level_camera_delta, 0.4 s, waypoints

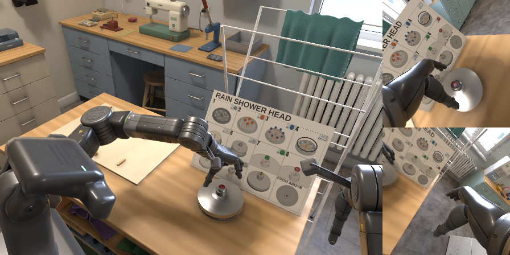R 331 494 373, 0 100 0, 55 0 84, 96, tips 15 -12 123, 21 106 124, 4 106 125, -13 107 122, -28 104 102. L 121 641 622, 0 100 0, -92 0 -39, 96, tips 16 12 123, 24 -104 125, 6 -105 125, -10 -40 66, -22 -39 59. Base. Camera 748, 2 58 81, 100 -3 0

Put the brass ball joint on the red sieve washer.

R500500500500500500500 L487486505499499500484t499487501i500513500m500512500r500500500l500500500 B500500500
